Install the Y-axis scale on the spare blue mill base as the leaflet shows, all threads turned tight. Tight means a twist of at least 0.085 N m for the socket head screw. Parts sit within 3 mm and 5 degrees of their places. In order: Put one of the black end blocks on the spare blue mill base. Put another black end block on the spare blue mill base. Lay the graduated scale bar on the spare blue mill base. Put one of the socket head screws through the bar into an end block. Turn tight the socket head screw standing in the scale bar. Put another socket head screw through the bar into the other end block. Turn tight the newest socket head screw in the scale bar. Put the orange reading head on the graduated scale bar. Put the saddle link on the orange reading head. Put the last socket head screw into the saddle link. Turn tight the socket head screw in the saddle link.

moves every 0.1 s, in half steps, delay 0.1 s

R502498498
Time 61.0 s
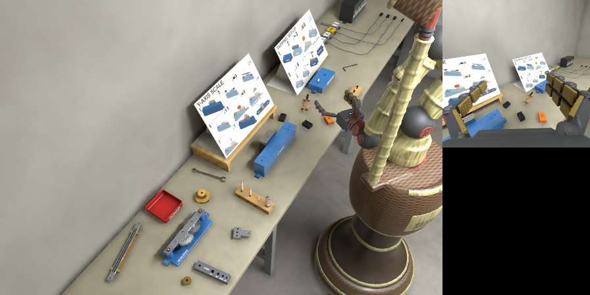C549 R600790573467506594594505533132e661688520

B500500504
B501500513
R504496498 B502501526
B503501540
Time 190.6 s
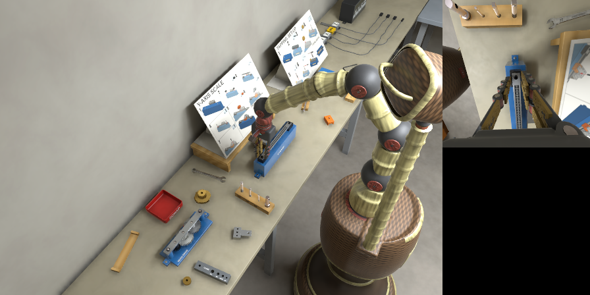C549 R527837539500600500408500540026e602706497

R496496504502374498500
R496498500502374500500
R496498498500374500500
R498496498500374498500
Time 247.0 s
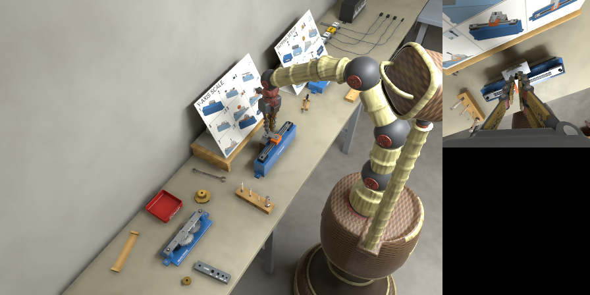C549 R535827568500600500583500556007e604706507

hold
hold
R502498498
hold
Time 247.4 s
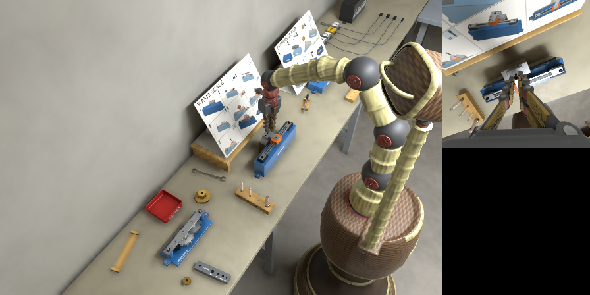C549 R535828568500600500583500556007e604706507

R502498496
hold
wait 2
R502506500
R502516500
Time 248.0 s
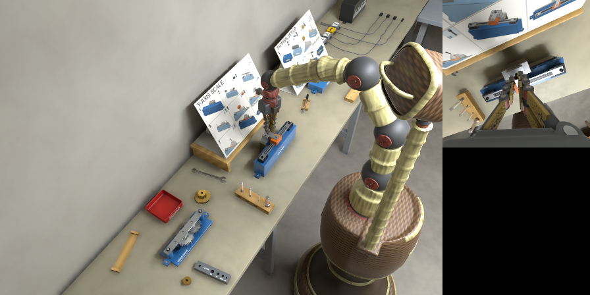C549 R535828568500600500583500556007e604706507

R502520500
R502518500
hold
hold
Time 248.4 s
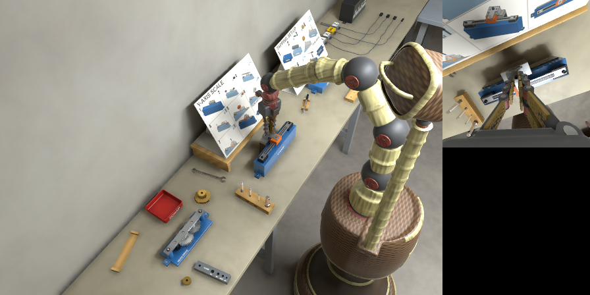C549 R535831568500600500583500556008e602707508

R500502498500550500500
R498502498500598502500
R496502498500626502500
R496502500498628502500
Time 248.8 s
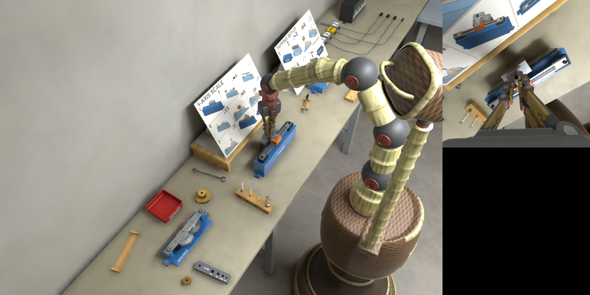C549 R535831568500600501598500518007e602707508

R496502502498630502500
R498502502498630502500
R500502504500630502500
R500502504500630502500
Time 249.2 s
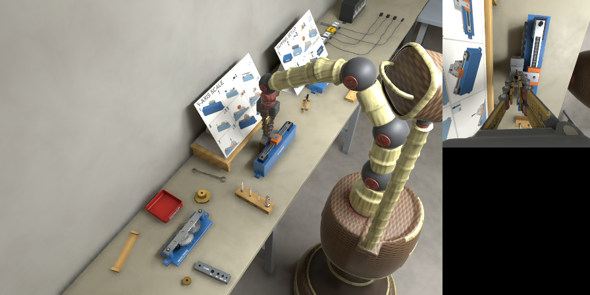C549 R534831568500600500583500444007e601707508

R502502504498630502500
R504502504498630502500
R504502504498630502500
R506502505500630502500
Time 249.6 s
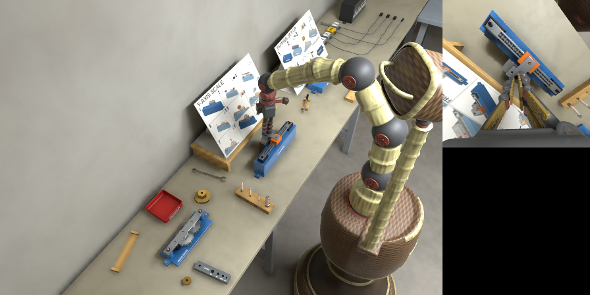C549 R533831569500600500508500400007e601708509

R508502503500630502500
R508502503500630502500
R510502501498630502500
R510502501498630502500
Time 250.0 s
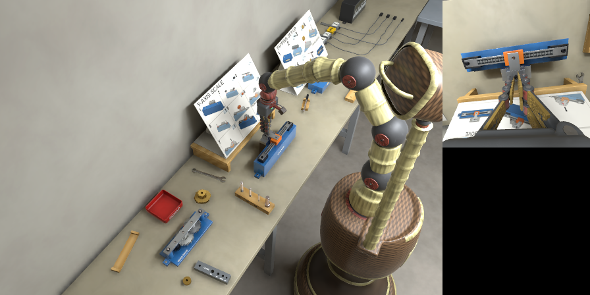C549 R533831571500600501420500440007e601708510

R510502499498630502500
R510502497498630500500
R510502497498630502500
R509502495498630502500
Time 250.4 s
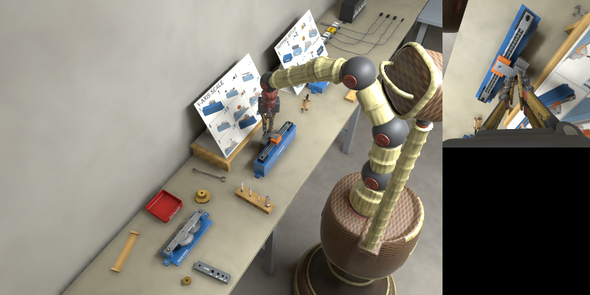C549 R535832571500600500401500513007e601708510

R509502493498630502500
R507502493498630500500
R505502490498630500500
R505500490498630502500
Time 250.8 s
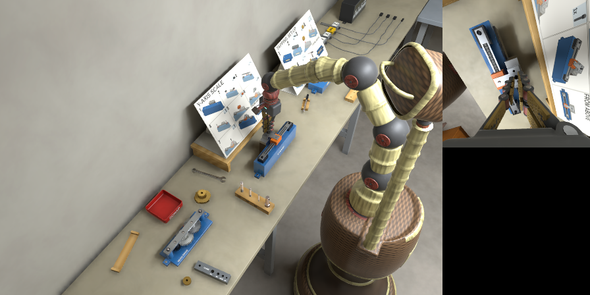C549 R536832570500600500448500585007e602707509

R503500490500630502500
R501500492498622502518
R501498494498580500500
R502496496498534500500
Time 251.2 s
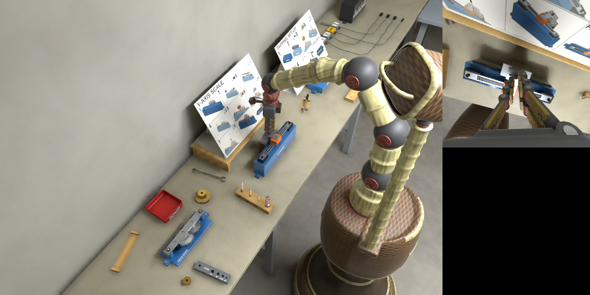C549 R536832569500600501532500595007e603707508

hold
hold
hold
hold
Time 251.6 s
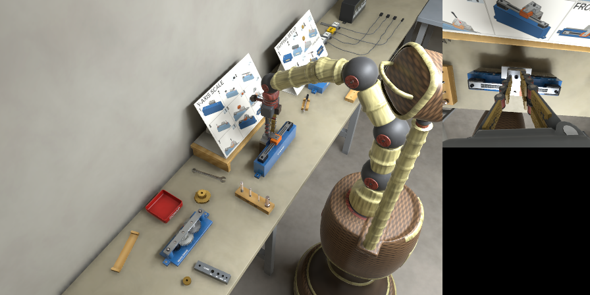C549 R536832568500600500546500589024e602707508

hold
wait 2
R502496502502452500500
R501496506502404500500
R501496506500376498500
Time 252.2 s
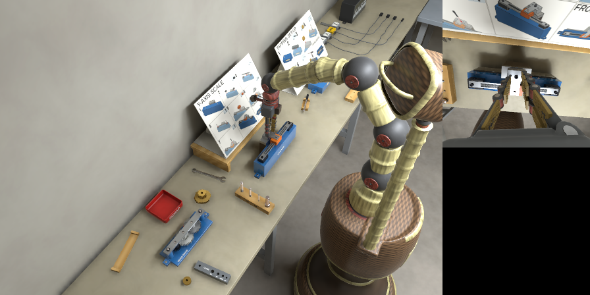C549 R536831569500600500537500593026e603707508

R501496506500374498500
R499496506500374498500
R499496506502374500500
R498496504500374500500
